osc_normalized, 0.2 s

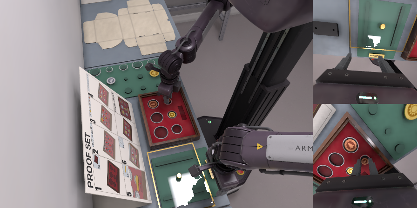R 307 -70 45, 0 0 -100, -72 -69 0, 21. L 314 308 99, 0 -1 -100, -15 -99 0, 81. Base. Camera 562 462 822, -21 -55 -81, -93 37 -1

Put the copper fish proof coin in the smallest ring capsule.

[0.000, -0.003, -0.008, 0.000, 0.000, 0.000, 0.76, 0.000, 0.000, 0.000, 0.000, 0.000, 0.000, -0.47, 0.000, 0.000, 0.000]
